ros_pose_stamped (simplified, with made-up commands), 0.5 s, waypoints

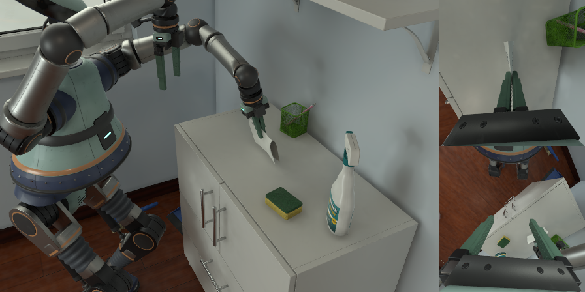R 344 50 342, 0 0 -100, 0 100 0, 80. L 565 244 89, 20 20 -96, 68 68 28, 2. Camera 834 -921 846, -28 78 -56, 94 33 -1
right_pose: {position: {x: 0.3440, y: 0.0497, z: 0.3418}, orientation: {x: 0.001, y: 1.000, z: 0.000, w: 0.000}}
right_gripper: {position: 0.0800}
left_pose: {position: {x: 0.5651, y: 0.2443, z: 0.0892}, orientation: {x: 0.380, y: 0.914, z: 0.132, w: 0.053}}
left_gripper: {position: 0.0019}

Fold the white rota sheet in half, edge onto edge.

right_pose: {position: {x: 0.3440, y: 0.0496, z: 0.3418}, orientation: {x: 0.001, y: 1.000, z: 0.000, w: 0.000}}
left_pose: {position: {x: 0.5661, y: 0.2455, z: 0.0757}, orientation: {x: 0.364, y: 0.874, z: 0.297, w: 0.120}}
left_gripper: {position: 0.0056}
